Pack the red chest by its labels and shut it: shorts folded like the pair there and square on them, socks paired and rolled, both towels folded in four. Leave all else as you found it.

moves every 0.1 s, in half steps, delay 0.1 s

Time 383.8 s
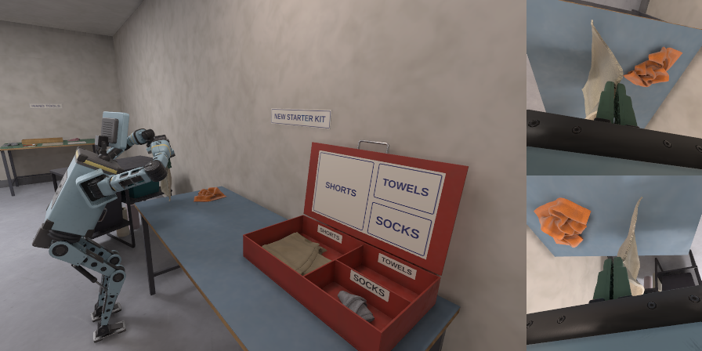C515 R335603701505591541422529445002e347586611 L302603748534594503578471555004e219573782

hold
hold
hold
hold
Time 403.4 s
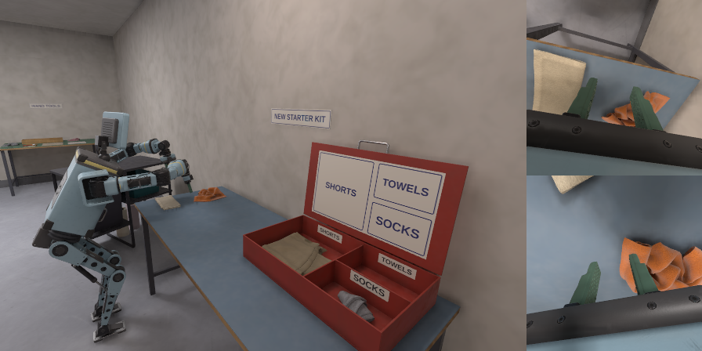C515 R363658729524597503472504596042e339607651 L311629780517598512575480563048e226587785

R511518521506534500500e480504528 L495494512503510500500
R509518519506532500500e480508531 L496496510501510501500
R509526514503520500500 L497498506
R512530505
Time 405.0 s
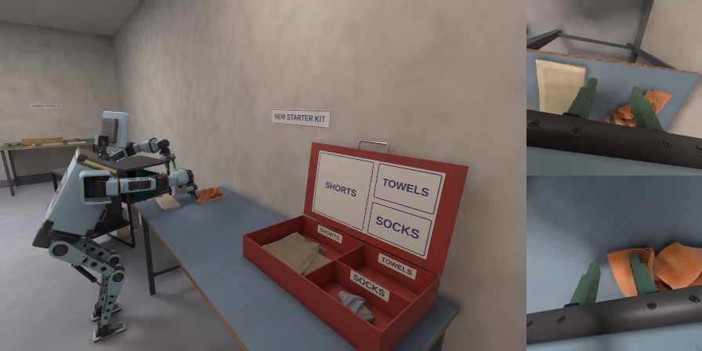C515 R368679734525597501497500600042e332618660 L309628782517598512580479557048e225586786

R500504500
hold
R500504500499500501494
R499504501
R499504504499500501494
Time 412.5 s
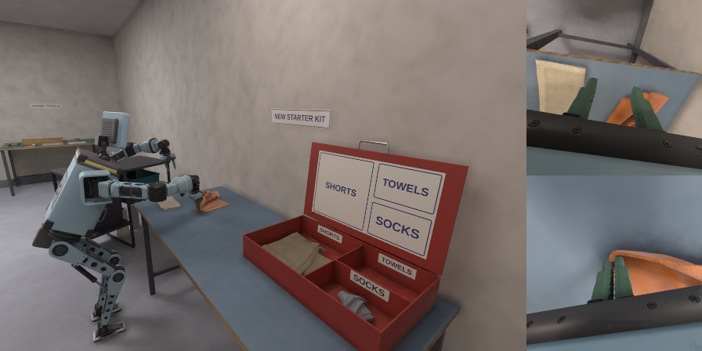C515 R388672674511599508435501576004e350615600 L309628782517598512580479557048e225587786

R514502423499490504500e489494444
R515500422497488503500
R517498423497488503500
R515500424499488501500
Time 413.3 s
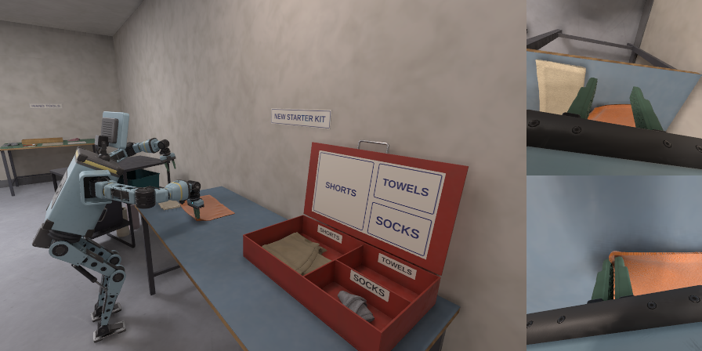C515 R394672639506600507423500564004e343614575 L309628782517598512580479557048e225587786

R508500456499492501500
R502500486
hold
hold
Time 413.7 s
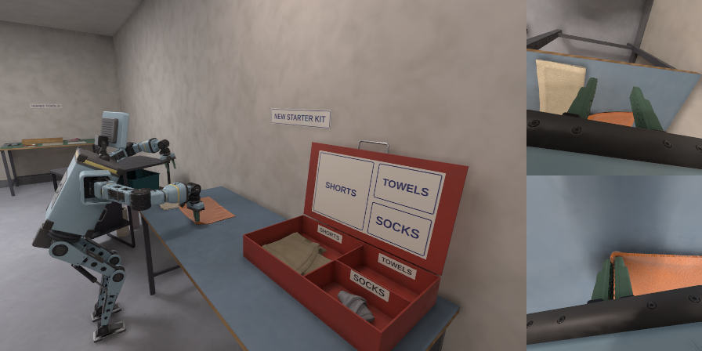C515 R396672629505600507420500559004e341614570 L309628782517598512580479557048e224587786

R500500500
hold
hold
R500508497505506507500
R501518496508512512500
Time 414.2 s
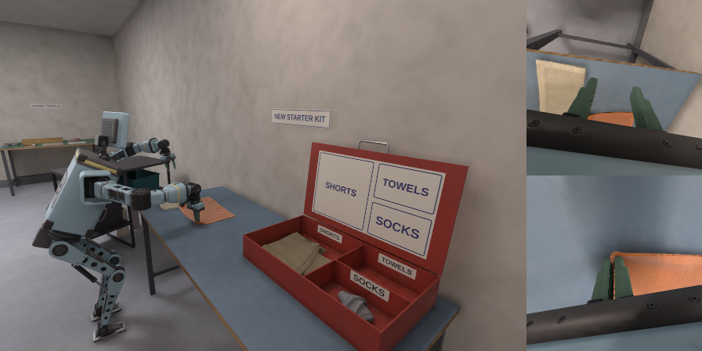C515 R396672629505600507420500559004e341614570 L309628782517598512580479557048e225587786

R503522494508514515500
R501518496508512515510
R499508499506508511500
R497500500505502507517
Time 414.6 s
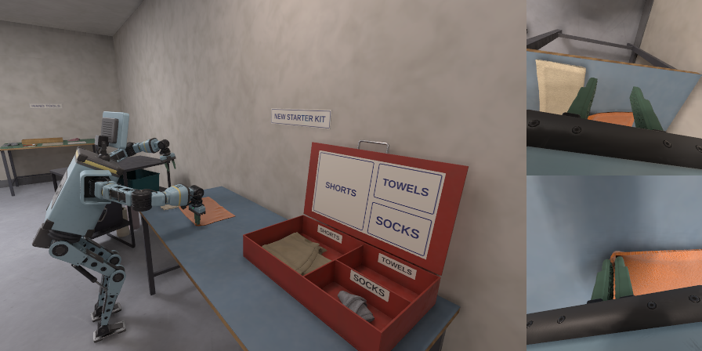C515 R397676628495599512426488566011e341616571 L310628782517598512580479557048e225587786

R499496501504500504500
R500494500503500503504
R502484491499494499500
R506474484494488495504
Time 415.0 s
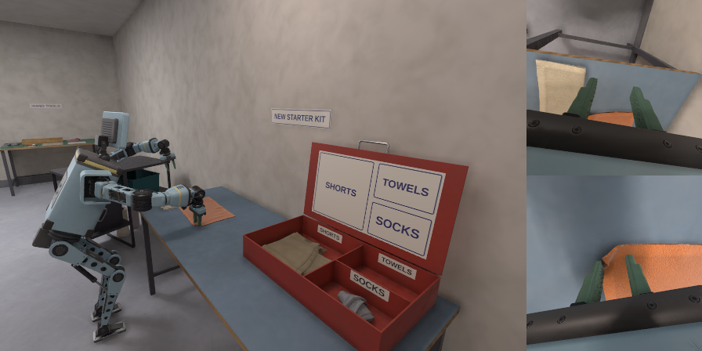C515 R396676628491598515428483567032e342616572 L309628782517598512580479557048e225587786

R508470480495486493500e497482492
R506468481495486493500
R500460500494478492500
R490452523495470490503
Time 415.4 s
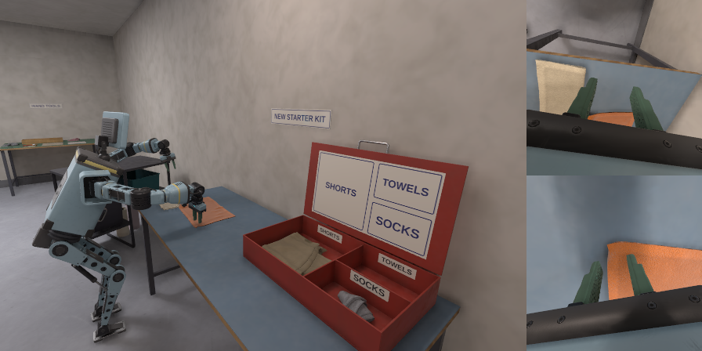C515 R398669624494599511421489560036e341613570 L309628782517598512580479557048e225587786

R484448535495468490500
R484448535497466492500
R486448536498466490500
R486448536498466490503
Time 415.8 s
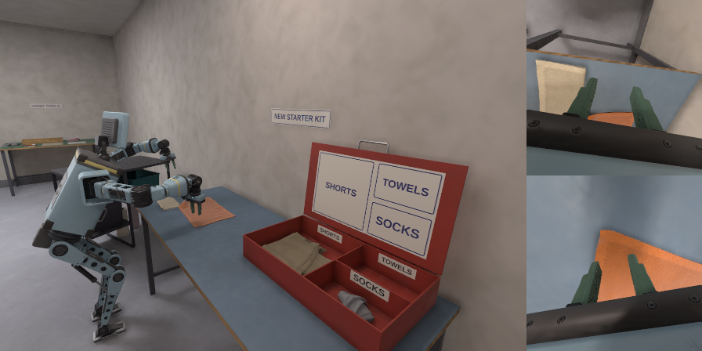C515 R395658630499600508408496539039e342610572 L309628782517598512580479557048e225587786

R484448535497468492500
R484448535497468492500
R484450535497466489500e508478518
R485450537498466490503e508478521
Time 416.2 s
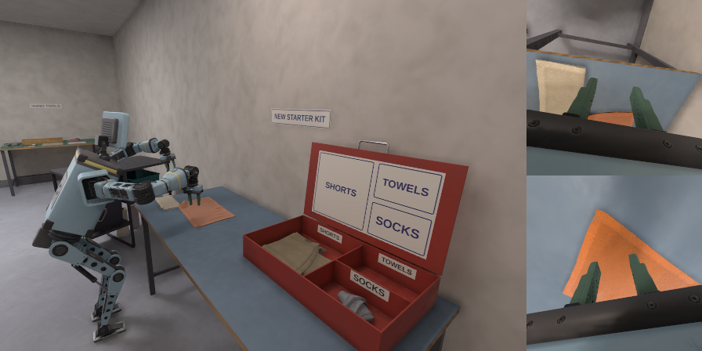C515 R392647638505600506401504515042e343607575 L309628782517598512580479557048e225587786

R477462558498468493500e513482533
R469474578498470493500e516484545
R467478586498470493500e515486552
R467478586498468493500e513486553
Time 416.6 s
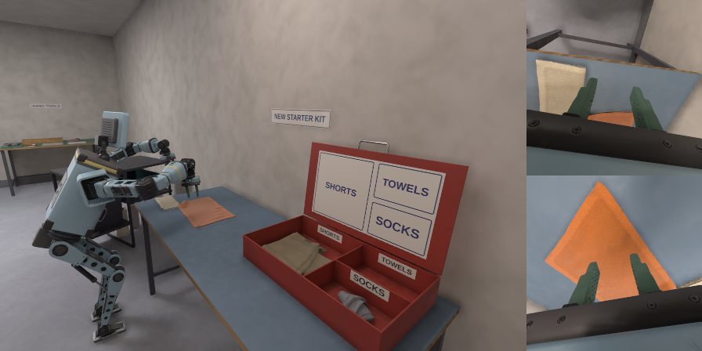C515 R387638651510599507401511490045e346602582 L309628782517598512580479557048e225586786

R467478586500468492500e514486559
R467478586500470492503e511484562
R467478586498470493500e508484565
R467478586500468494500e506482568
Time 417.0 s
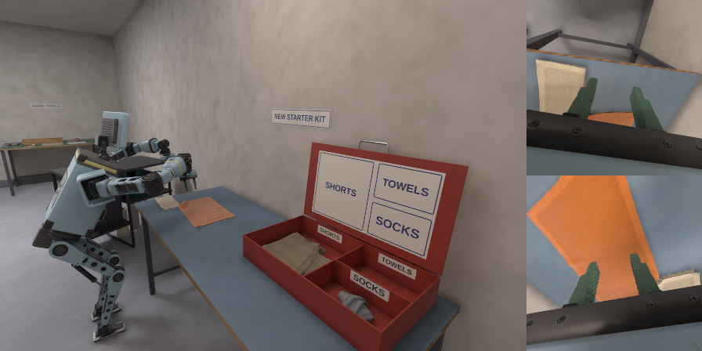C515 R379633670514599509407516466045e348599595 L309627782517598512580479557048e225586786

R467478586500468494500
R468478579498472493500
R481488547500482494500
R494496516
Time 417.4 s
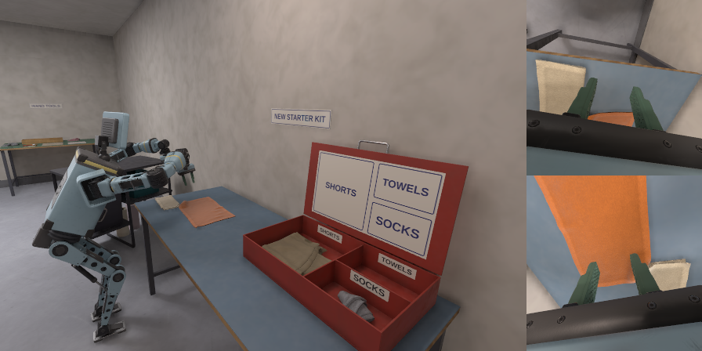C515 R372628689517598511419520445047e349595611 L309628782517598512580479557048e225587786

hold
R501500499
hold
hold
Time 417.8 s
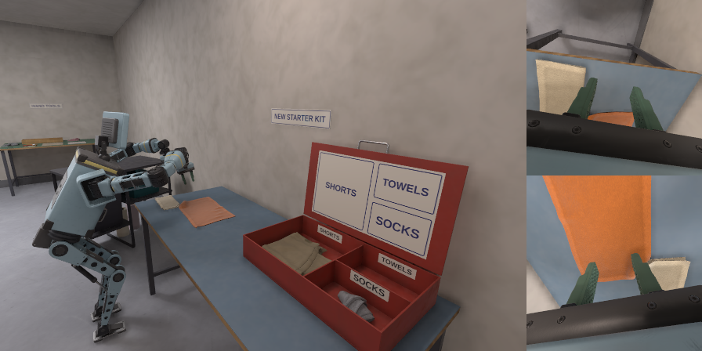C515 R371628691517598512420521443048e349595612 L310627782517598512580479557048e225587786

hold
hold
B500499500
B501496500
B502491500
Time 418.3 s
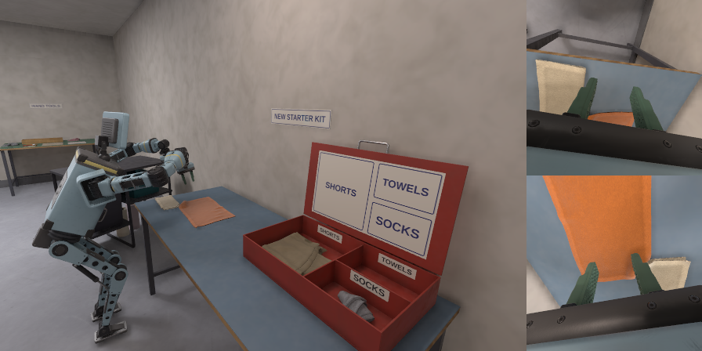C515 R371628691517598512420521443048e349595612 L309628782517598512580479557048e225587786

B503486500
B504482500
B505479500
B505475500
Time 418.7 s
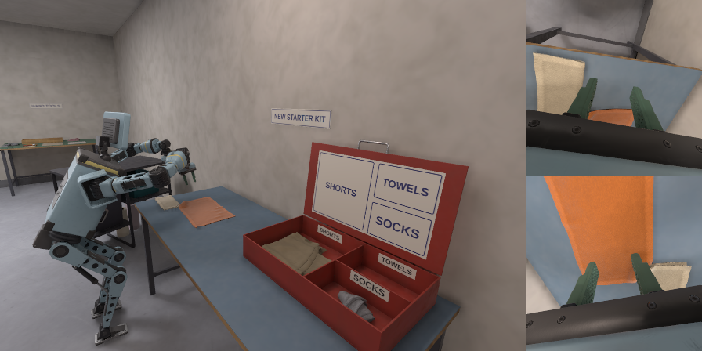C515 R374628688517598512420521443048e353595608 L313628779517598512580479557048e229587782

B506471499
B506469499
B507467500
B508465500
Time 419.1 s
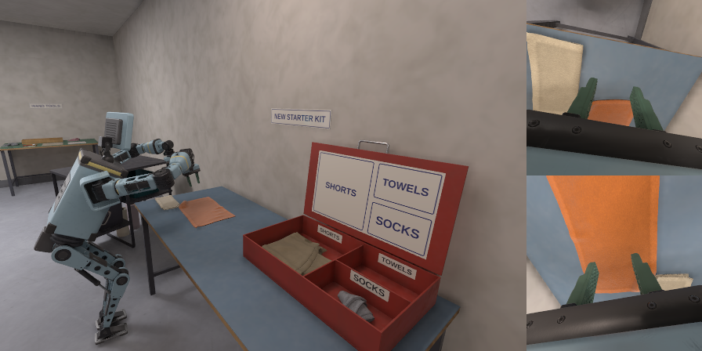C515 R385628678517598512420521443048e362595599 L323628769517598512580479557048e238587773

B508464500
B508463499
B508463499
B507464500
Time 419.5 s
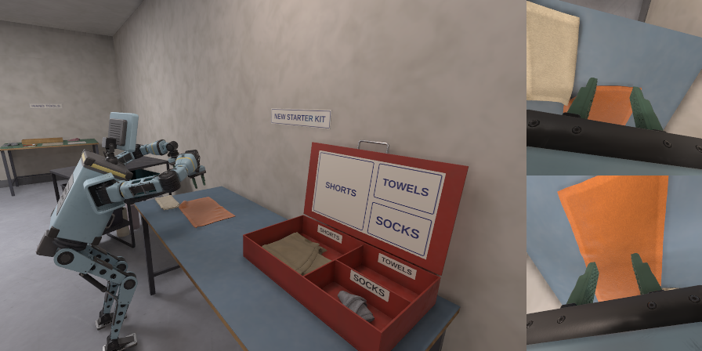C515 R397628667517598512420521443048e374595588 L335628758517598512580479557048e250587762

B507465500
B507467500
B507469500
B506471500
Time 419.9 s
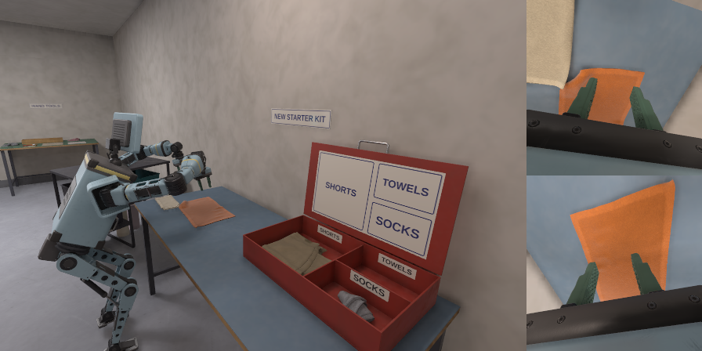C515 R408628656517598512420521444048e386595577 L347628747517598512580479557048e262587751

B505474499
B505479499
B504483500
B503486500
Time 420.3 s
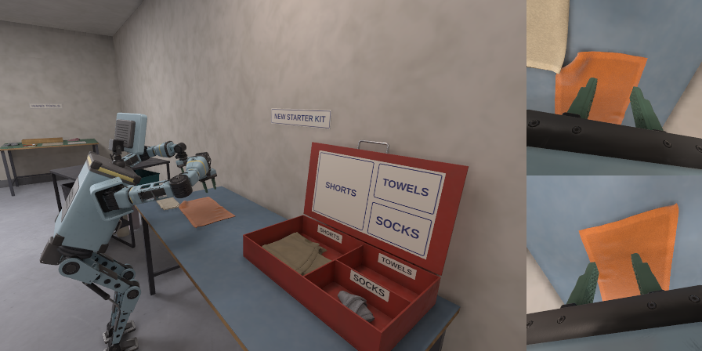C515 R416628648517598512420521444048e394595569 L355628740517598512580479556048e271587743

B502491500
B501496500
hold
hold
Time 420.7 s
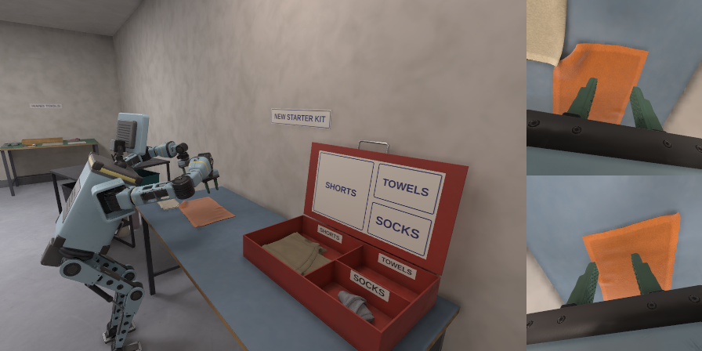C515 R420628644517598512420521444048e398595566 L359627736517598512580479556048e274587740

hold
hold
hold
hold
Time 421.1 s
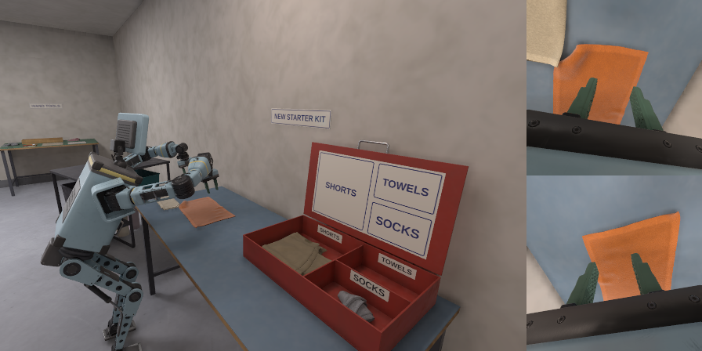C515 R420628645517598512420521444048e398595566 L359628736517598512580479556048e274587740

hold
B505500500
B518501501
B534501502
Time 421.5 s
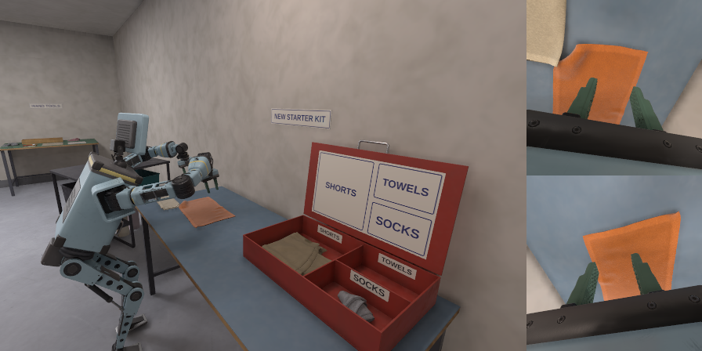C515 R421627645518598512420521444048e398595566 L360627737517598512580479556048e275587741

B546501502
B551502502
B548502502
B538501502
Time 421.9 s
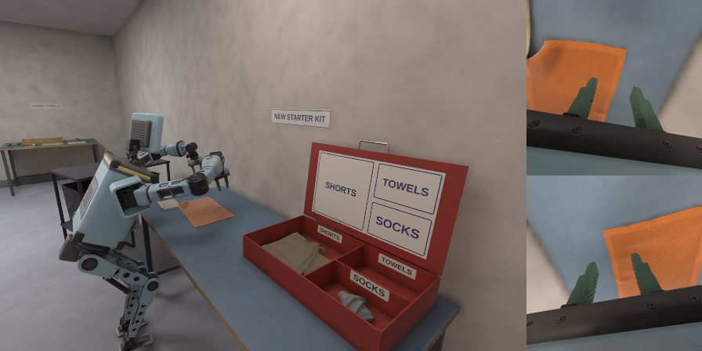C515 R435628657517598512420521443048e413595578 L374628748517598512580479557048e288587752

B523501502
hold
hold
hold
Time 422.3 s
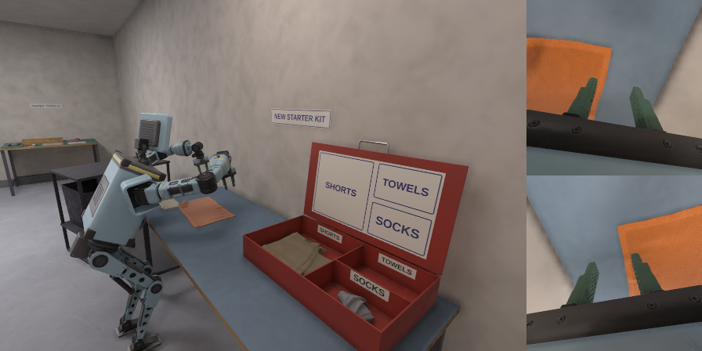C515 R445628665517598512421520443048e422595586 L383628756517598512579480557048e297587759

hold
hold
hold
hold
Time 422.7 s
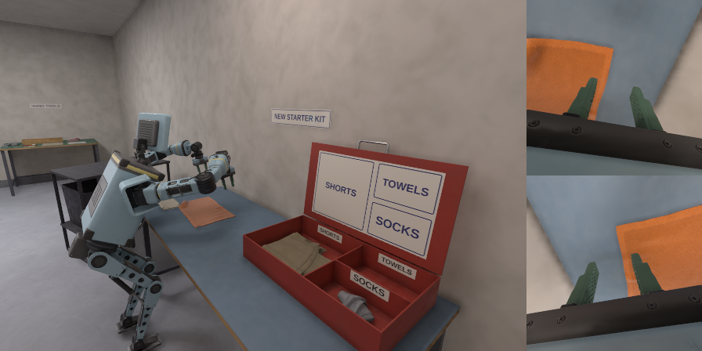C515 R443628664517598512421521443048e422595585 L381628755517598512579479557048e296587758

hold
hold
hold
R504524504496500504500 L504524504496500504500
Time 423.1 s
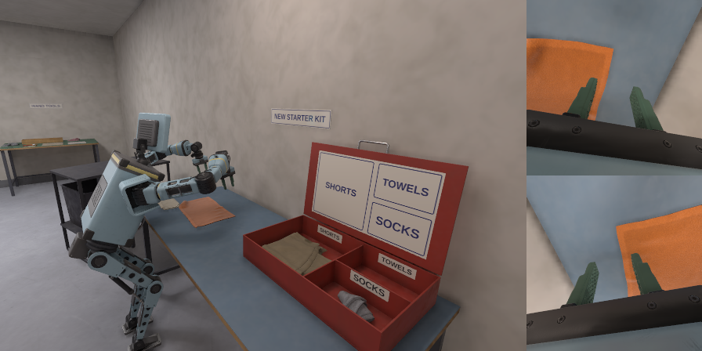C515 R443628664517598512421521443048e422595585 L381628755517598512579479557048e296587758

R509548508493500510497 L510548507493500510497
R515560511492502512500 L514560508492502512500
R515556511493502510500 L513558509493502510500
R512554511493500510500 L512556508493500510500
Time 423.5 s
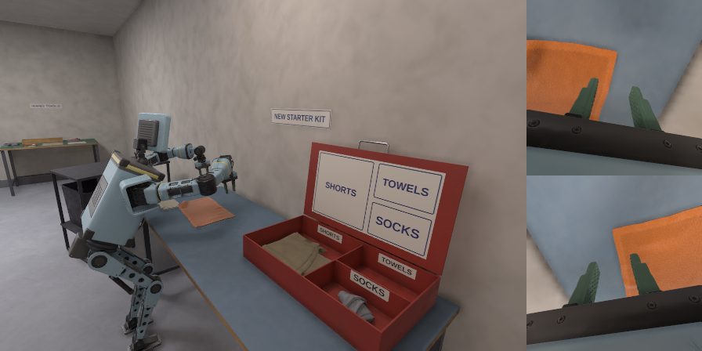C515 R446638666510599507419512442045e422599589 L383638757510599507581488557045e300591758

R512556508492500512497 L512556508492500512497
R513556509492502512500 L513556507492500512500e531524487
R513552509493502510500 L512554508493500510500e528518488
R506532505 L507532507e518510492
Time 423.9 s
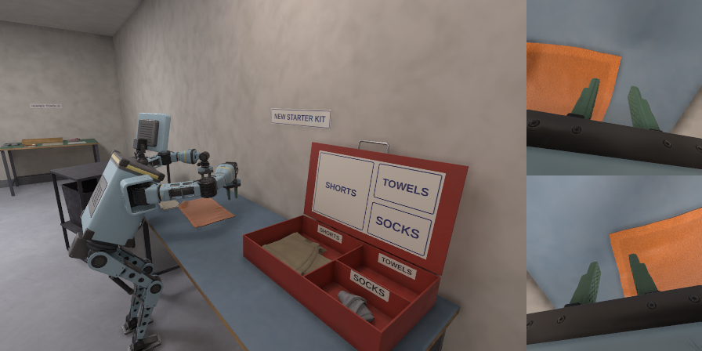C515 R448650668501600501418502443042e422605595 L386650758502600501581498558042e307597756

Le503506497
hold
hold
R501528501497500503497 L501528501497500503497
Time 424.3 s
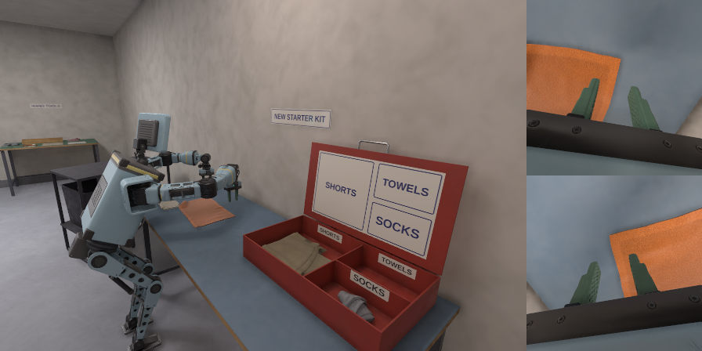C515 R448653669500600500418500443042e422606597 L386653759500600500582500558042e309599755

R503556503495500506496e498520514 L503556503496500507496
R506568503495500506500e498524517 L504568504496500507500
R506562503497500506500 L503564503496500504500
R501564501497500506500 L500564503496500504500
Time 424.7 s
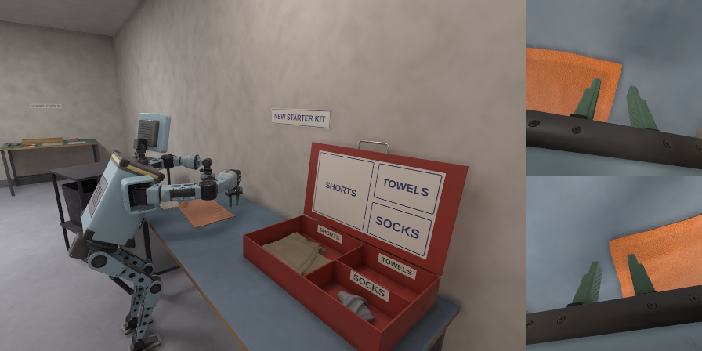C515 R449664669496600497418495443038e421610600 L387664760496600497581505558038e312604754

R501560501497500506500 L502562504497500506500
R501544501 L503544503499500504497
R501526501499500501497 L501526501
R500518500500500500497 L500518500
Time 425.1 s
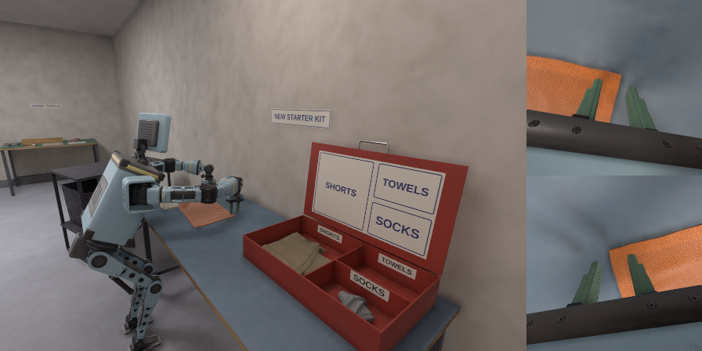C515 R450676669493600495418491443038e420617603 L387675760493600495581509558035e315611752

R500518500 L500518500
R501518499 L501518499
R501518499 L501518499
R500512500 L500512500
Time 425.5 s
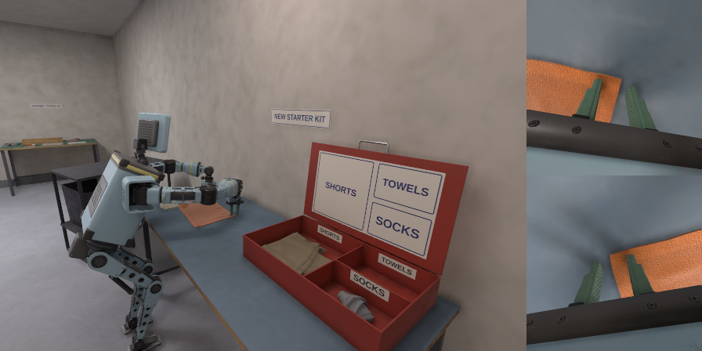C515 R450680669493600495418491443035e420619603 L387680760493600495581509558035e315613752

hold
hold
R499504499500500500497 L497504500500500500497
R497504497500500500493 L496504499500500500493
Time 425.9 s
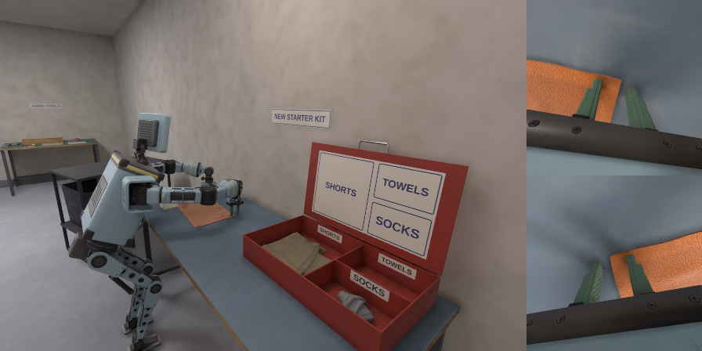C515 R450680669493600495418491443035e420619603 L387680760493600495581508558034e316614752

R497506497 L496506499
R496506499500500500496 L497506497500500500495e499492501
R494506497 L496506496e497494503
R496508496500500500495 L494506497500500500495
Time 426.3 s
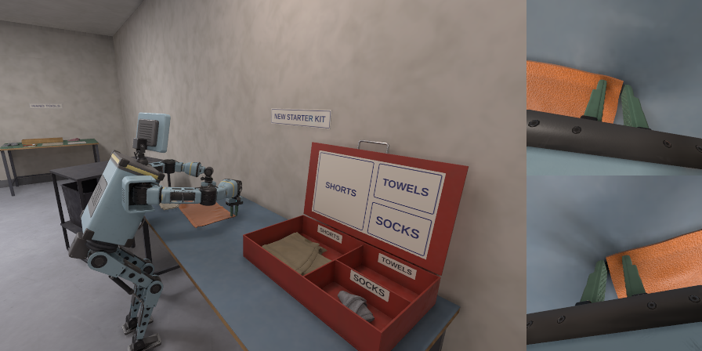C515 R449680669493600495418492443024e420619602 L387680759493600495581508558023e315613752

R496506496 L494506497
R496506496500500500494 L494506497499500501495
R496506496 L494506497
R496506496499500501493 L494506497500500500492
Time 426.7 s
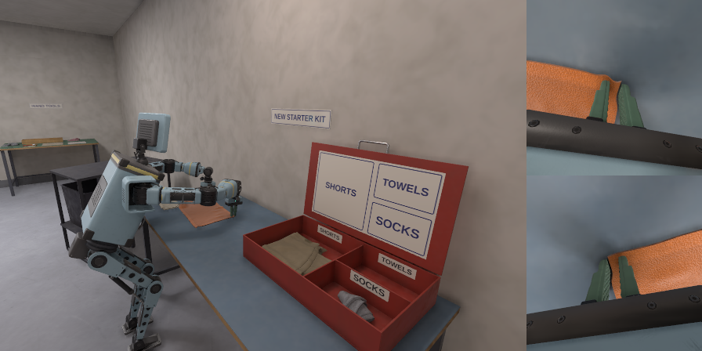C515 R448680668493600496418492443014e421620601 L386680759493600495581509558015e314613753

R491506495497500500493 L491506495500500500492
R488508492 L490508493
L493508493500502500495
hold
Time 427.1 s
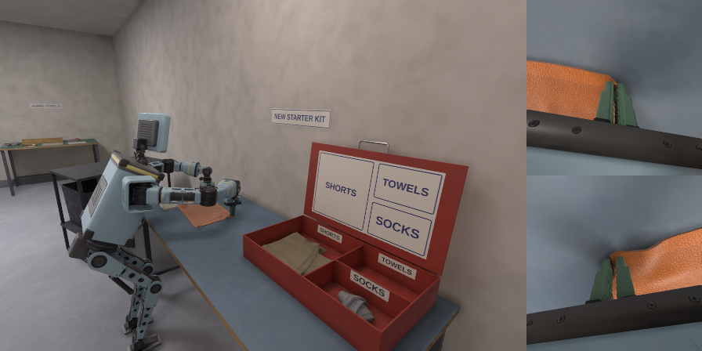C515 R446680667493600495418492443007e421619599 L384680758493600495581508557003e312612754

hold
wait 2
R496492496503500500500 L494490497500498500500
R491476495504500498500e506482479 L490474493500498497500
R491464495504500498500 L488462489500500494500
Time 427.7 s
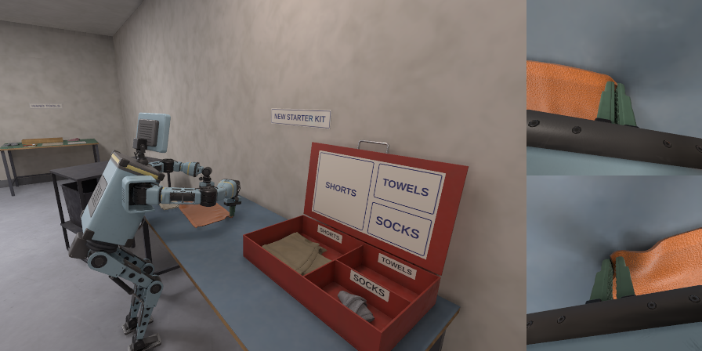C515 R446679667493600496418492443006e421619598 L384679757494600495581508558003e311612755

R491458495504500498495 L487458491500500494500
R491458495504500498500 L488460492500500494500
R491458495506500500500 L490460491500500494500
R484452491507500498500 L484452488500500494500e472472512
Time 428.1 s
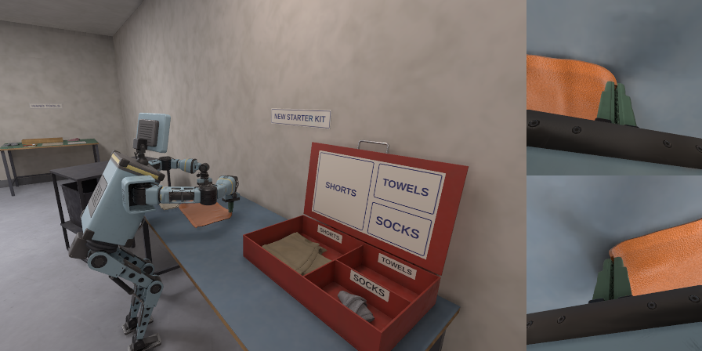C515 R444671665495600499418495443002e422615593 L381670755498600495582504558003e305608758

R477444484506500497500 L477440484500500494500e469464513
R474438481506500497500 L472438483500500494500
R474438481506500497500 L474438481500500494500
R475442483504500498500 L474440481500500494500
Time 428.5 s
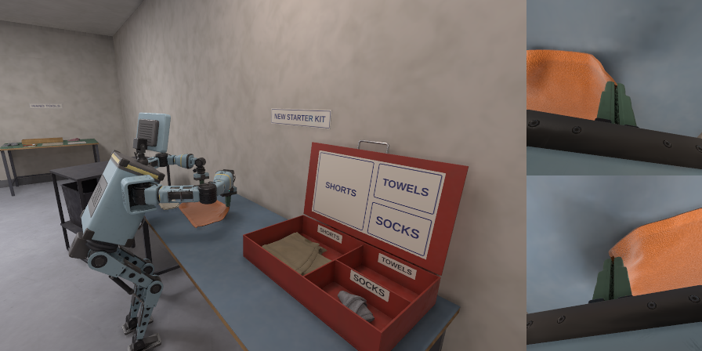C515 R440658663497600504418500442002e423610586 L377658752503600496582500558003e298601761

R475438483506500500500 L475440483500500494500
R474438481507500498500e499472475 L474440484500500494500
R475438483506500497500e498470473 L475438483501500493500e469470504
R475442483504500496500e496474478 L475440483503500494500e472466501
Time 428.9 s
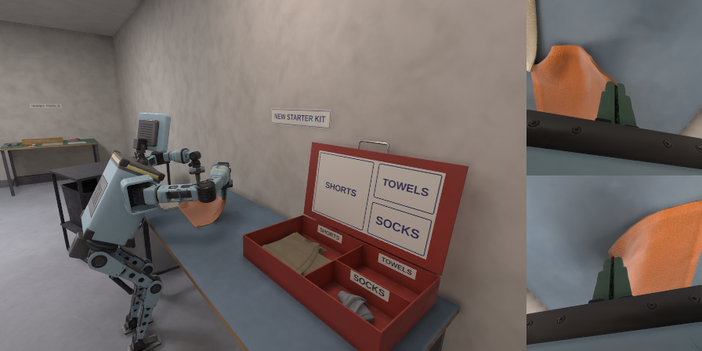C515 R434645659499600509418504443002e423605580 L371645748508600496581496558003e291597763

R477442484505500494500e496476478 L475442485504502493500
R477446484505500494500e494474483 L477446484504502493500
R477446484503500494500 L477444484504500493500
R477446484503500494500 L477444484504500496500
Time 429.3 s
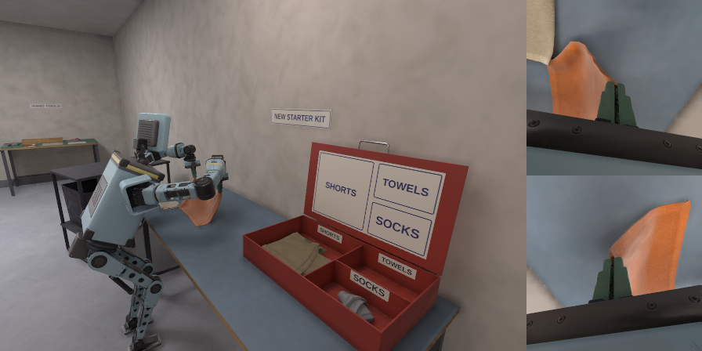C515 R429632655503599513418510443002e422599575 L366632744513599498582490557003e284590763

R477444484505500494500 L477444484504500496500
R477444484505500494500 L477446484504500493500
R477444484504500493500 L477444484504500493500
R477446484504498493500 L477444484505500494500
